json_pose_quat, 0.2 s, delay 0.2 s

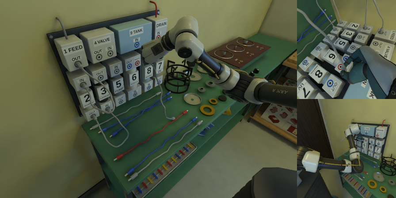R 518 -512 1130, 35 -71 -61, 74 61 -28, 3, tips 17 34 124, 18 58 125, 7 45 62, -10 43 56, -22 42 51. Base. Camera 388 119 1481, 15 -73 -67, -98 -21 1
{"arm": {"position": [0.518, -0.512, 1.130], "rotation": [0.327, 0.330, 0.835, -0.297], "gripper": 0.003, "thumb": [0.017, 0.034, 0.124], "index": [0.018, 0.058, 0.125], "middle": [0.007, 0.045, 0.062], "ring": [-0.010, 0.043, 0.056], "little": [-0.022, 0.042, 0.051]}, "base": [0.000, 0.000, 0.000]}

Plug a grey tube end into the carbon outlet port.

{"arm": {"position": [0.592, -0.416, 1.097], "rotation": [0.385, 0.332, 0.856, -0.093], "gripper": 0.000, "thumb": [0.019, 0.057, 0.115], "index": [0.020, 0.036, 0.115], "little": [-0.021, 0.041, 0.051]}}
